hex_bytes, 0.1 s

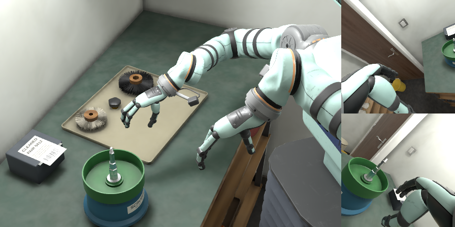R -81 965 1101, -29 95 -12, -89 -32 -33, 56, tips 13 5 104, 18 73 105, 3 74 105. L 105 701 713, 0 100 0, 95 0 30, 81, tips 13 10 103, 18 -89 104, 3 -90 105. Base. Camera 1147, 0 64 76, 100 0 0

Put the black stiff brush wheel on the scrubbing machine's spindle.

6D07BD80B8397DE8BA4EF8008008008008008008008008008068027FF800800800000800800800800800800800800800800800800
